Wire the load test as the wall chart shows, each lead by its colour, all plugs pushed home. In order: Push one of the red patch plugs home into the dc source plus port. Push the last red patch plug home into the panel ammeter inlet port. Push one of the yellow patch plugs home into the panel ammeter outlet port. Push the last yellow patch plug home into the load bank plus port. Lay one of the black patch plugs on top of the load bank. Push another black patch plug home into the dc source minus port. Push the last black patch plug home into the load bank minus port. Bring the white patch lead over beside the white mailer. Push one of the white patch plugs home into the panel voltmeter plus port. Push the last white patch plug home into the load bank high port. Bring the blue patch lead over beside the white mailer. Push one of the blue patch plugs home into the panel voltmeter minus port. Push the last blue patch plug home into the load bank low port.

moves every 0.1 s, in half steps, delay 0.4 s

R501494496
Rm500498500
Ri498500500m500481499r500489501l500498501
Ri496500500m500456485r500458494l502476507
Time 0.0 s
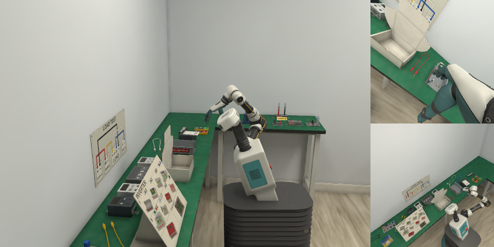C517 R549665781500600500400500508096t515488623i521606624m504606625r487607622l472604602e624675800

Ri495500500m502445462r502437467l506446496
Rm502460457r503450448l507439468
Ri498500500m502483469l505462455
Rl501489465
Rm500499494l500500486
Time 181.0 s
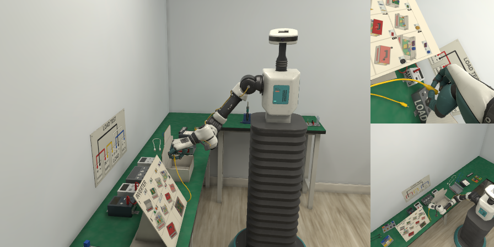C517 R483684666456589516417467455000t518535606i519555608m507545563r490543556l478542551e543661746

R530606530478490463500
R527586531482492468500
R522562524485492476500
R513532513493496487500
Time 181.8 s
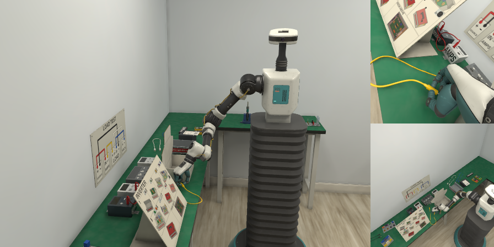C517 R494726675501599489414495449000t518535606i519555608m507545563r490543556l478542551e543657765

hold
R500498500
hold
R500498500
hold
R501498498
hold
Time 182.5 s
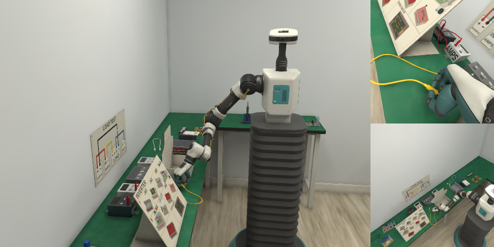C517 R494727675502599488414496448000t518535606i519555608m507545563r490543556l478542551e543657766

hold
R501508498
R501520498
R501524498
R503520500
R503512500
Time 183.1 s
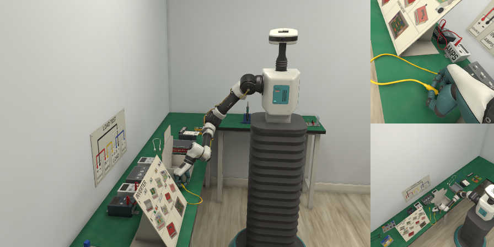C517 R494727675502599488414496448000t518535606i519555608m507545563r490543556l478542551e543657766

hold
hold
hold
Rt501507497i502492495
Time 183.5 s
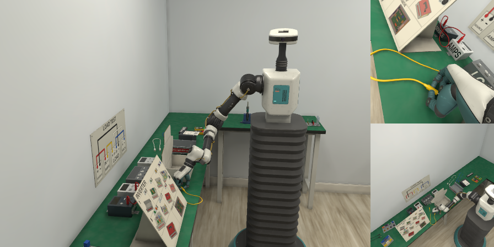C517 R494732675502599488414496448000t518535606i519555608m507545563r490543556l478542551e546660764

Rt499500500i500499500
Rt500498500i500502500
Rt500496500i499504500
Rt500492501i498510499m500499503r500499502l500500501
Rt500492501i498510499m500500506r500500504l501499504
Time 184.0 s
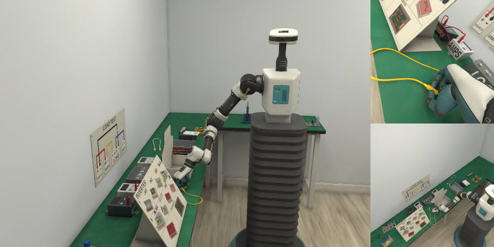C517 R494732675502599488414496448000t518535606i519555608m507545563r490543556l478542551e547660764

Rt500498500i499506500m500499507r500499504l500499503
Ri500501500m500500506r500497504l501498505
Ri500499500m500500505r500497504l500500503
hold
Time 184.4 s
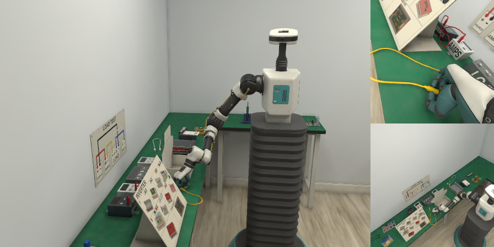C517 R494732675502599488414496448005t517532606i518559608m507545563r490543556l478542551e547660764

Rr500500502l500500502
Rr500500502
Rm500500501
R501494498r500500502
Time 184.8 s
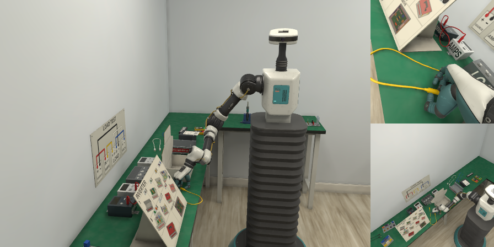C517 R494732675502599488414496448012t517528607i517566608m507544572r490540562l478540557e547660764

R500474503r500501501l501499501
R497450508
R487440523
R478446541499500502500
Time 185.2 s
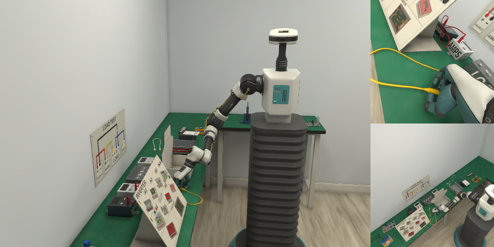C517 R494732675502599488414496448011t517528607i517566608m507544574r490539565l478540559e547660764

R475460549
R476472545500500500500
R486484527
hold
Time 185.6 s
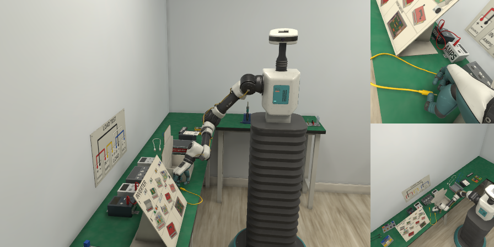C517 R493725677502599488414495449011t517528607i517566608m507544574r490540566l479539560e540653768

hold
hold
hold
R508472499502500501500
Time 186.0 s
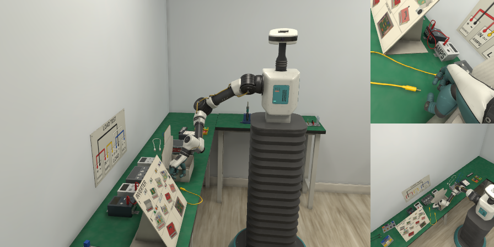C517 R488719686501599488414495449011t517528607i517566608m507544574r490540566l479539560e529636774

R516448499502502504500
R522442497504504508500
R524456495504506508500e439382435
R516476495504504505500e461424445
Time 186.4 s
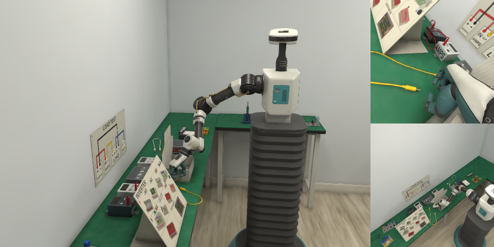C517 R488719686501599488414495449011t517528607i517566608m507544574r490540566l479539560e529636774

Re485468471
R501496498500502500500
Re498502499
hold
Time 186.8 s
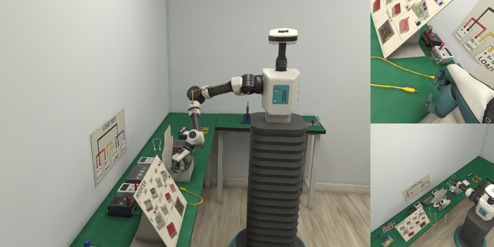C517 R491710686497599489413492451011t517528607i517566608m507544574r490540566l479539560e517615767

Rt500500501i500500502
Rt500495508i498507510
Rt501481516i497522516
Rt502470516i498530514
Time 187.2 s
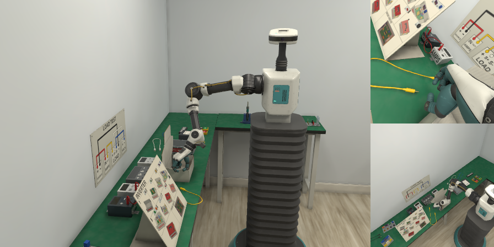C517 R492709686496599490413491452011t517528607i517566608m507544574r490540566l479539560e515610764

Rt500469508i500529505
Rt498478500
Rt497489498i501507498
Rt497495499
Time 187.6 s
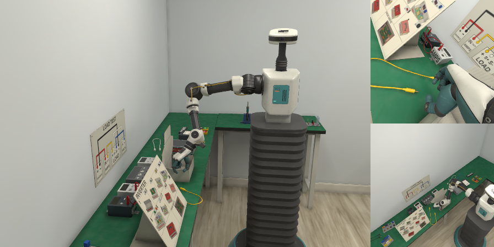C517 R492709686496599490413491452023t518522616i515576619m507544574r490540566l479539560e515610764

hold
hold
hold
R501494498495502506500t500510501i499490500e527556546
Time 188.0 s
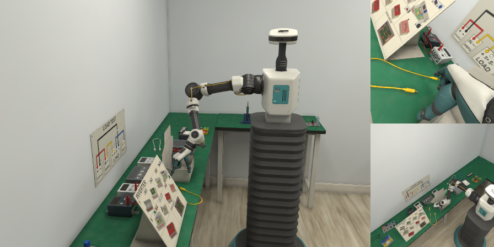C517 R492709686496599490413491452068t517491624i515604624m507544574r490540566l479539560e515610764

R508492493489504511500t500512501i499489500e554604574
R515494491486506512500t500514501i500490500e561608565
R524494485485504516500t500512500i500490500
R537494478487502523500t500513500i500488500
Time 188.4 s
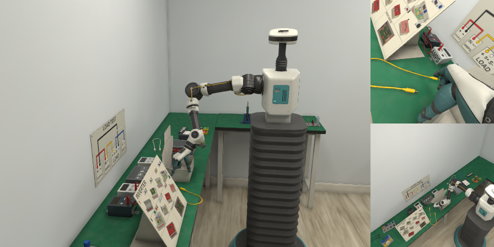C517 R492709686495599490413491452069t515488623i515601625m507544574r490540566l479539560e515610764

R550496471489502527500t500512500i500489500
R558494477494498528500t500511500i500489500
R570494501504484528500t500510500i500488500
R575492527512470530500t500509500i500487500
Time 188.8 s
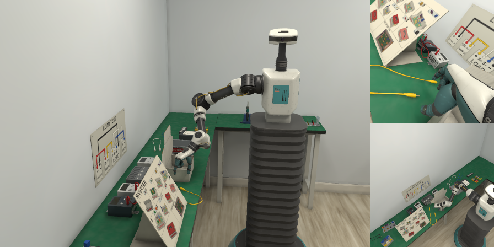C517 R495708683484597481413477456044t515506624i515586626m507544574r490540566l479539560e527630776

R565494543520464526500t500509500i500493500
R554498544521466521500t500507500
R540498536521474516500t501507498i502490497m500500499r500500499l500500499
R528500526516482512500t500504500i500498500m499500500r500500501l500501500
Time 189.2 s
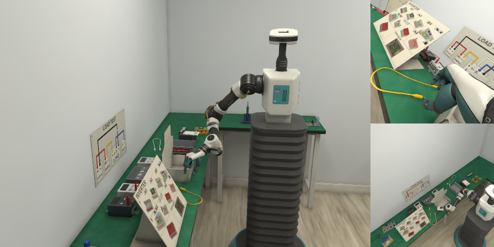C517 R505707680469592478420462453025t515518624i515573626m507544574r490540566l479539560e547652780

R514500511t501506498i501492498m500500499r500500499l500500499
R506498502503496502500t499498501i499503501m500500501r500500501l500500501
Rt500503499i500497499m500499500r500500499l501500500
Rt499497501i499504501m500500501r500500501
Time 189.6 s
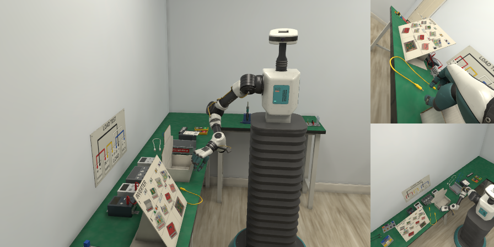C517 R516706690458589483441459430009t515529624i516561624m507544574r490540566l479539559e550647790

Rt500500501
B502500499
B506500495
Ri500501500 B512501490
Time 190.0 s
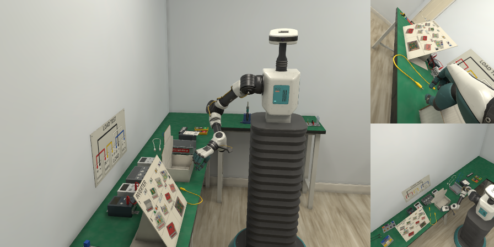C517 R517706692456588484444459428006t515531624i516560625m506543574r490540566l479539559e550645792

B518501485
B523501481
B528501477
B533502473
B538502470
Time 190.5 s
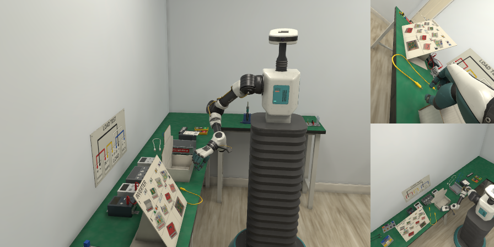C517 R516706691456588484443459429008t515530625i515563625m506544575r490540566l479539559e551645791

B542502466
B546501463
B549501460
B552501458
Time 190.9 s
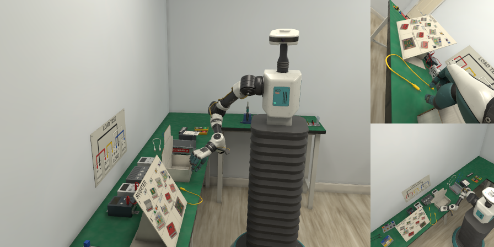C517 R512706688455589487438459433009t515530625i515563625m506544575r490540566l479539559e553645785

B554502456
B555502454
B556501454
B557501454
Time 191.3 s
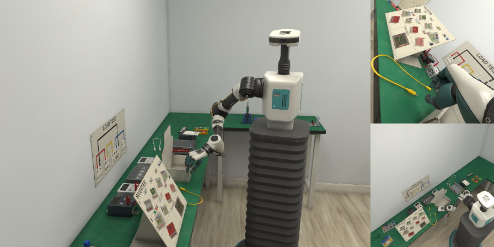C517 R504706683454588492431459440009t515530625i515563625m506544575r490540566l479539559e555645775

B558501453
B557501453
B555501455
B553502457
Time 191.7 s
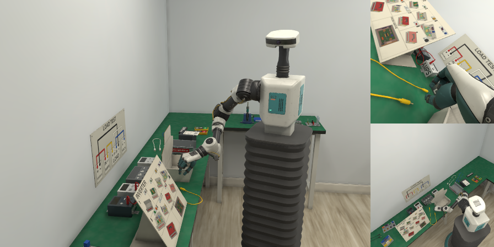C517 R494706678453588499424459450009t515530625i515563625m506544575r490540566l479539559e557645762

B552502458
B548501460
R500498497 B545501463
B541502467
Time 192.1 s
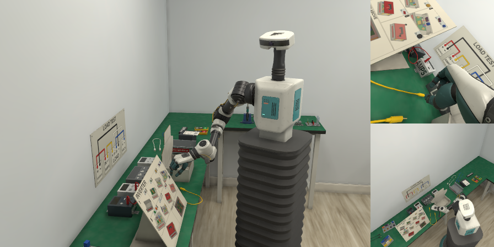C517 R484706675454589505418459459009t515530625i515563625m506544575r490540566l479539559e557645749

B537502470
B531501474
B526501478
B522501482
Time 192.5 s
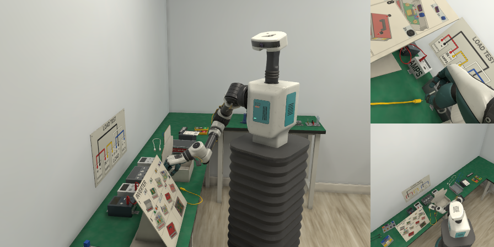C517 R473706673455589511413459471009t515530625i515563625m506544575r490540566l479539559e556645738

B517501487
B511501491
hold
hold
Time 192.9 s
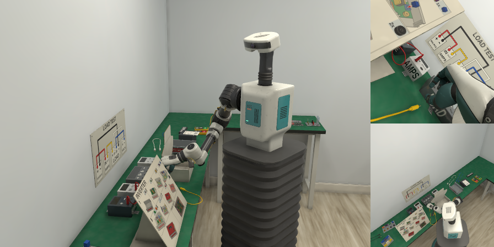C517 R466706672456589514411459477009t515530625i515563625m506544575r490540566l479539559e554645731

hold
hold
hold
hold
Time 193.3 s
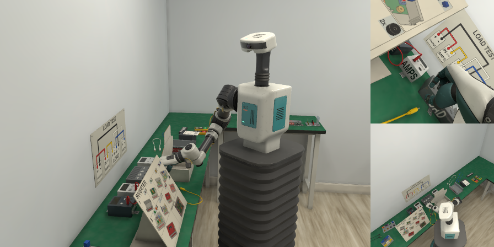C517 R463706672456589516411460481009t515530625i515563625m506544575r490540566l479539559e554645728

R513500493512492501500
R533504490524486505500
R550508491537480508500
R556512493543478510500
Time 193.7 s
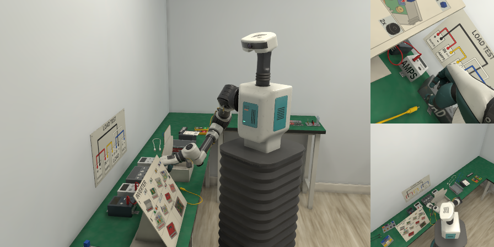C517 R464706673456588516411459481009t515530625i515563625m506544575r490540566l479539559e554645728

R558516497547478508500
R560520501548480507500
R563522503549480505500
R563524503550480503500
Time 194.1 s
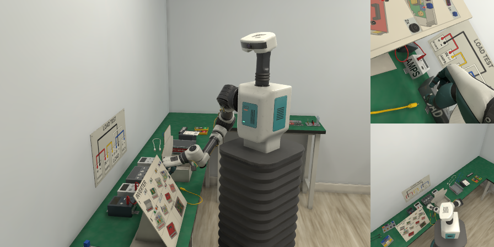C517 R469707672452584525414460467009t515530625i515563625m506544575r490540566l479539559e562648726

R560528504547482501500
R558530504544484501500
R548528504536488500500
R536524502527490498500
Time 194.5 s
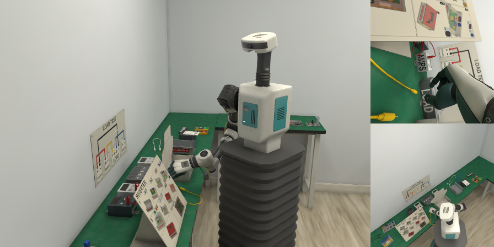C517 R481711673442569543423471443009t515530625i515563625m506544575r490540566l479539559e577651720

R518514499515494497500
R507504498506498499500
hold
R500498497
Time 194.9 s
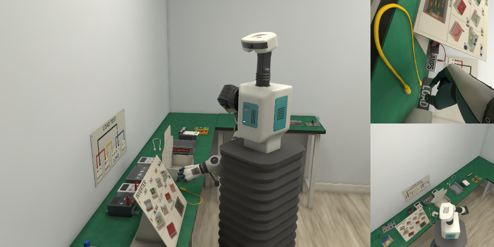C517 R492715675436554555430488430009t515530625i515563625m506544575r490540566l479539559e587651714

hold
R501506496
R506520495
R508530493
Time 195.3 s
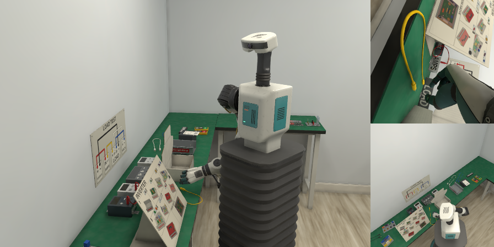C517 R495718675435550557432496427009t515530625i515563625m506544575r490540566l479539559e589651713

R506532495
R504530495
R502526497
R502522497
R500516497
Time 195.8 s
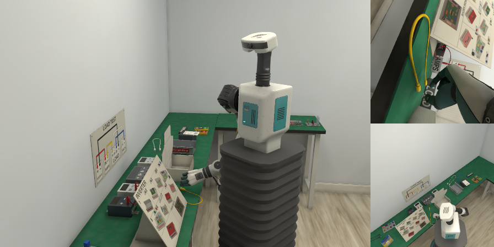C517 R496721675435550557432495427009t515530625i515563625m506544575r490540566l479539559e590653711

R500510497
hold
hold
hold
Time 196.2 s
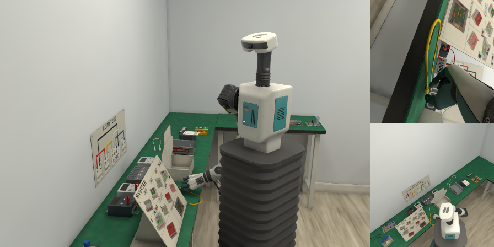C517 R497728674435550557432495427009t515530625i515563625m506544575r490540566l479539559e589655709

hold
R500500500
Rt503500499
R498502499
Rt502505500i500496500
Rt502504500
Ri501496500
R500502500t502505500i501494500
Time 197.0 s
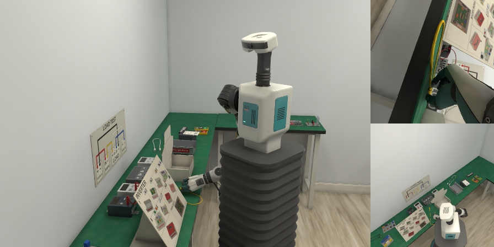C517 R497729674435550557432496427008t513530624i515563625m506544575r490540566l479539559e588656708

Ri501494500
Rt502504500i501493499
Rt501505500i501491499
Rt501506500i501490499
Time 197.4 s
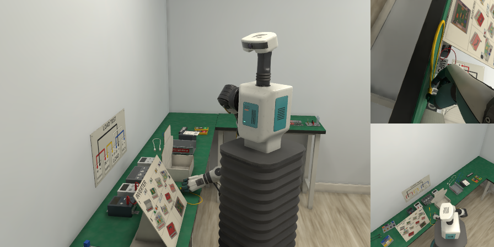C517 R497729674435549557432495427005t513532624i515562626m506544575r490540566l479539559e588656708

Rt502504499i501492498m500500499r500500499
Rt502508497i502489496m500500497r500500497l500500498
R500502500i502490496
Rt503508497i502492496m500500497r500500497l500500497
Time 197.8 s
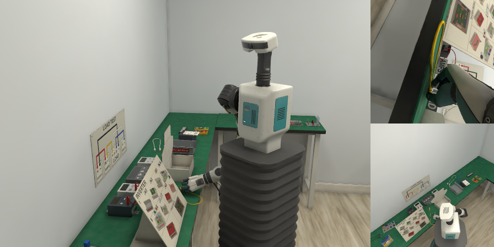C517 R497729674434549557432495427001t513536625i515559627m506544575r490540566l479539559e588656708

Ri501493497m500500497r500500497
hold
Rt502507498i502490496m500500497r500500497l500501498
hold
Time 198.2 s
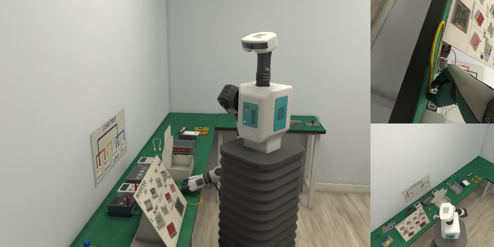C517 R497729674434549557432495427000t513535625i516556627m506544572r490540564l479539558e588656708

Rm500500497r500501497l500501498
R500498497500500500500t502508498i502488496m500500497l500501498
R501494498t502514496i503482494m500500497
R503490500500500497500t503517494i504480493m500500497r499501499l500501498
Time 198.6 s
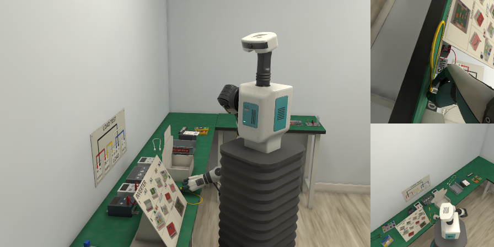C517 R497729674434549557432495427000t514536624i516559626m507544569r490540561l479540555e588656708

R501486498t502513496i502487496m500501498r499501498
R500482497t502508497i500492497m500501498
R500486497r500501499
R500492497
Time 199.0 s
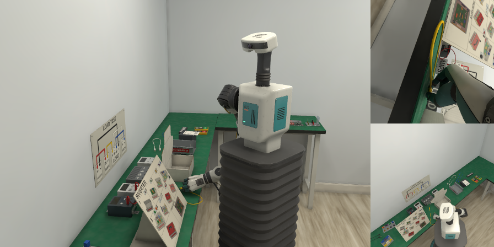C517 R497729674434549557432495427000t514536624i516557626m507544566r490541558l478541553e588656709

Rr500501500
hold
hold
R501472498500498500500
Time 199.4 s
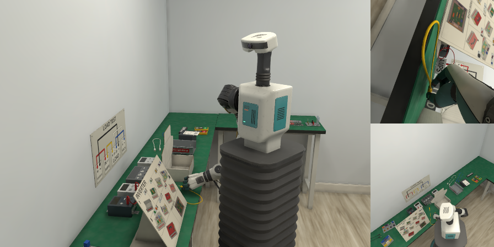C517 R497727675435550557432496427001t514535624i516557626m507545563r490542557l478542551e589654710

R498446499
R477424500496504499500
R449414504493510500500t502511497i502490497
R421414507490516497500t502513497i502488496r500501499
R403418508489522494500t502514496i502486495
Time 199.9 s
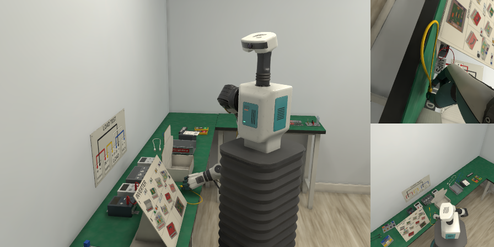C517 R497725674435550557432495426001t514535624i516557626m507545563r490542557l478542551e589654710

R392422505489526491500t502515495i502484494
R392424503493526490500t502517494i503482493
R394424504498528486500
R395420505503528482500
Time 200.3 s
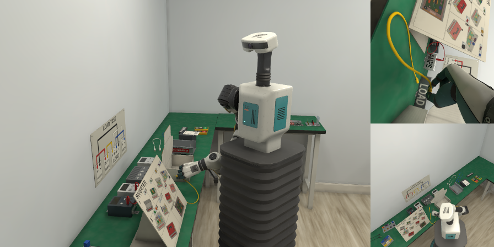C517 R491711676437553557430493429001t514536624i516557626m507545563r490542557l478542551e585650716

R401414504508528476500t503517494
R405408502513528470500
R414410494511522463500
R424418484506514459500
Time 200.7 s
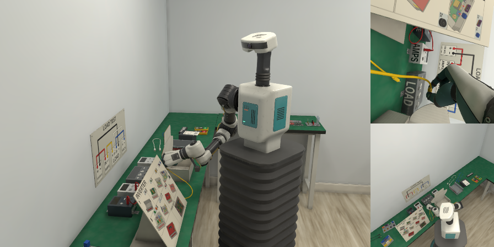C517 R467695678454562564417495445000t514536624i516557626m507545563r490543556l478542551e560654720

R435432483501506463500
R444448487494500468500
R465468493496500479500
R485484496497500490500t502515495i503484494l500500499
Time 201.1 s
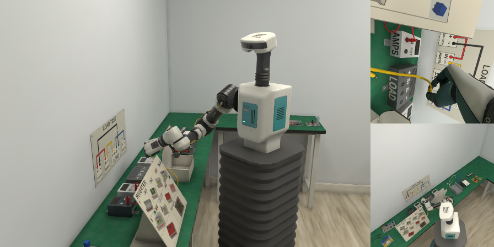C517 R449678679480565573410517461000t514536624i516557626m507545563r490543556l478542551e526650717

Ri503483494
R501496498t502511496i502488496
Rt502508497i501491497
Rl501500501
